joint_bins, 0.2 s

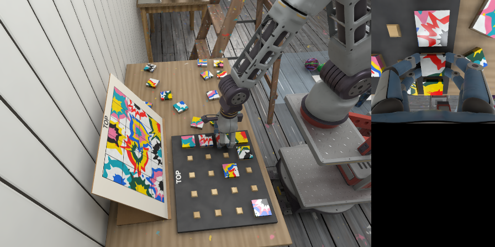R joints -10 27 128 0 25 99, 713 72 32, 1 0 -100, 1 -100 0, 45, tips 19 -31 146, 18 30 146, -18 30 146, -18 -31 146. Torso joints 386. Camera 896 555 746, -5 -62 -78, -100 9 -1

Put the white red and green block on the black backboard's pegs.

128 128 128 128 128 128 61 128 128 128 128 128 128 128 128 128 128 128 128 128
